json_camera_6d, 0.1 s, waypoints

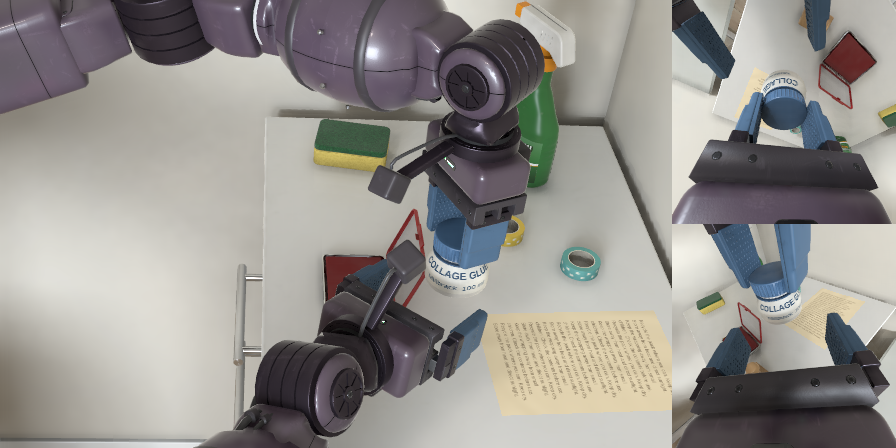R 81 76 981, 59 -32 74, 79 42 -45, 94. L 118 9 992, -6 79 61, -43 -58 70, 49. Camera 816, 6 -78 -63
{"right": {"position": [0.081, 0.076, 0.981], "rotation": [0.165, -0.851, -0.498, 0.789, 0.417, -0.451], "gripper": 0.094}, "left": {"position": [0.118, 0.009, 0.992], "rotation": [-0.901, 0.222, -0.372, -0.429, -0.577, 0.695], "gripper": 0.049}}

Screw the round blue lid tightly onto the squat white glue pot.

{"right": {"position": [0.081, 0.077, 0.982], "rotation": [0.167, -0.850, -0.499, 0.787, 0.420, -0.452], "gripper": 0.094}, "left": {"position": [0.119, 0.011, 0.994], "rotation": [-0.896, 0.225, -0.383, -0.440, -0.575, 0.690], "gripper": 0.039}}
